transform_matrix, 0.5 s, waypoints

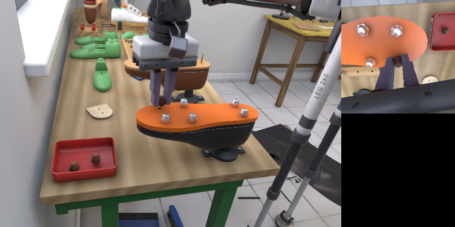R 729 -194 139, 0 0 -100, 99 -16 0, 15. Camera 998 188 395, -52 -67 -53, -82 56 10
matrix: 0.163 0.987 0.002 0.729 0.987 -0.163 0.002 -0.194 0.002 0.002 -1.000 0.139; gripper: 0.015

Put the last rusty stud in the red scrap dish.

matrix: 0.172 0.985 0.002 0.747 0.985 -0.172 0.002 -0.201 0.002 0.002 -1.000 0.158; gripper: 0.007
